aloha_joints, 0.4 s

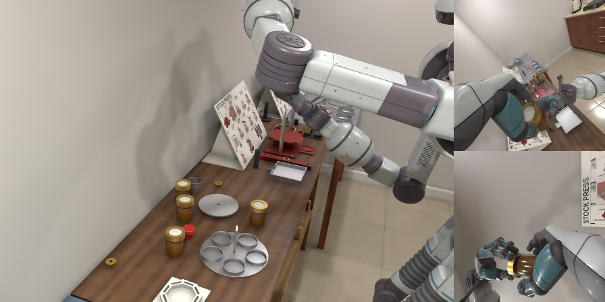R joints 16 13 5 123 119 -17 28, 618 -213 442, 24 67 71, 94 -35 0, 75, tips 21 10 153, 34 105 155, 9 105 155. L joints 117 17 -81 89 114 -67 -24, 621 -204 498, 1 -2 -100, 10 99 -2, 49, tips 20 -22 153, 34 -91 155, 9 -92 155. Torso joints 522. Base. Camera 307 1305 862, 27 -86 -43, -94 -33 7
[2.042, 0.294, -1.418, 1.554, 1.991, -1.162, -0.413, 0.41, 0.020, -0.022, 0.153, 0.034, -0.091, 0.155, 0.009, -0.092, 0.155, 0.275, 0.220, 0.087, 2.142, 2.076, -0.295, 0.484, 0.63, 0.021, 0.010, 0.153, 0.034, 0.105, 0.155, 0.009, 0.105, 0.155, 0.522, 0.000, 0.000, 0.000]

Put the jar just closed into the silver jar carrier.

[2.145, 0.347, -1.536, 1.700, 1.768, -0.997, 0.113, 0.29, 0.024, -0.057, 0.144, 0.031, -0.074, 0.151, 0.008, -0.076, 0.150, 0.274, 0.214, 0.088, 2.135, 2.077, -0.300, 0.479, 0.63, 0.022, 0.010, 0.153, 0.034, 0.106, 0.154, 0.009, 0.105, 0.155, 0.524, 0.000, 0.000, 0.000]
